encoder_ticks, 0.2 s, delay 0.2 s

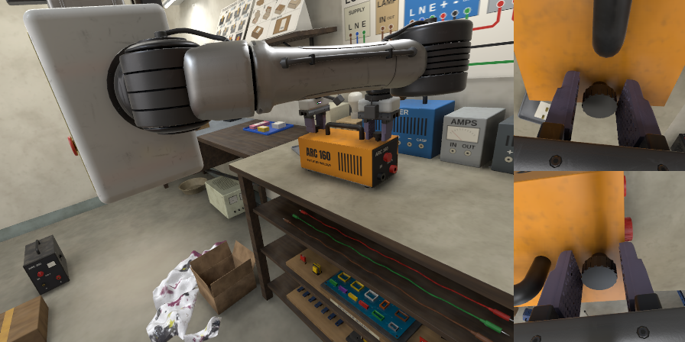R joints 86 27 -93 78 88 -84 -135, 612 -139 147, 0 1 -100, 13 -99 -1, 36. L joints 74 22 -74 80 74 -97 142, 599 97 148, 0 0 -100, -100 6 0, 36. Torso joints 323. Base. Camera -65 -604 395, 46 81 -37, 83 -54 -16
3023,2351,989,2938,3044,1090,507,36,2893,2297,1204,2955,2889,949,3660,36,323,0,0,2048

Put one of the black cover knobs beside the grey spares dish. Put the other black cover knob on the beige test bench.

3031,2351,983,2938,3052,1090,1112,36,2922,2303,1160,2956,2924,974,3066,36,320,0,0,2048
